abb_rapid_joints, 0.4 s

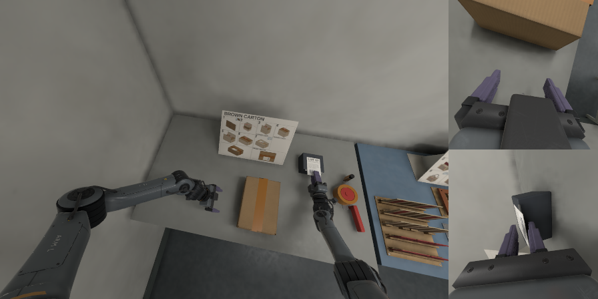R joints 5 23 -10 38 13 29 -55, 515 -521 80, 95 -19 -24, -24 5 -97, 24. L joints 52 29 -100 85 -39 -9 36, 369 33 109, -6 -45 -89, -99 14 0, 94. Torso joints 704. Base. Head 0 63. Camera 223 0 977, 45 0 -89, 0 -100 0
T_ROB_R: MoveAbsJ [4.8,23.4,-9.7,38.1,13.3,29.0,-55.0], vmax, fine, tool0;
T_ROB_R: g_MoveTo 24.2;
T_ROB_L: MoveAbsJ [51.8,28.9,-100.0,84.9,-38.6,-8.8,35.9], vmax, fine, tool0;
T_ROB_L: g_MoveTo 93.5;
Set_torso [703.8];
Set_base [0.0,0.0,0.0];
Set_head [-0.1,63.1];

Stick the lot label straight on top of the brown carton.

T_ROB_R: MoveAbsJ [4.7,23.4,-9.7,38.4,13.2,28.7,-55.0], vmax, fine, tool0;
T_ROB_R: g_MoveTo 0.2;
Set_base [-0.1,-0.1,0.0];
